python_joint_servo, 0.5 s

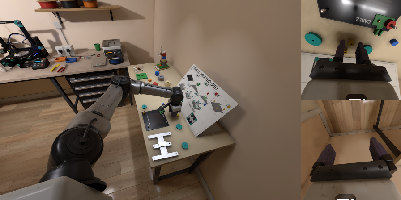R joints 68 38 -78 134 77 -100 92, 351 -121 937, 0 0 -100, -1 100 0, 94. L joints 56 71 -71 89 80 -77 15, 482 512 838, 0 0 -100, 4 100 0, 32. Torso joints 390. Base. Head 73 45. Camera 184 78 1463, 21 68 -70, 96 -29 0
right.servo_j([1.195, 0.670, -1.360, 2.334, 1.336, -1.753, 1.601])
right.gripper.move(0.094)
left.servo_j([0.978, 1.232, -1.237, 1.547, 1.388, -1.340, 0.266])
left.gripper.move(0.032)
torso.move(0.390)
base.move(0.000, 0.000, 0.000)
head.move(1.272, 0.780)

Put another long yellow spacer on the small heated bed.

left.servo_j([0.951, 1.215, -1.244, 1.518, 1.378, -1.304, 0.256])
